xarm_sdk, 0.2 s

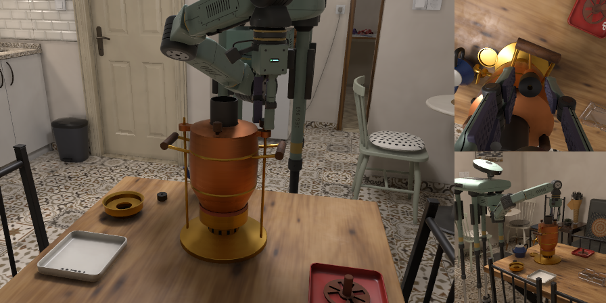R 731 109 297, 0 0 -100, 93 37 0, 37. Base. Camera 1523 216 522, -91 -22 -35, -23 97 1
arm.set_servo_cartesian([731.0, 108.6, 297.3, -180.0, -0.1, 112.0])
arm.set_gripper_position(262)
base.move(0.0, 0.0, 0.0)

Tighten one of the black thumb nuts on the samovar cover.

arm.set_servo_cartesian([730.8, 108.7, 297.0, -180.0, -0.1, 142.5])
base.move(-0.2, -0.1, 0.0)
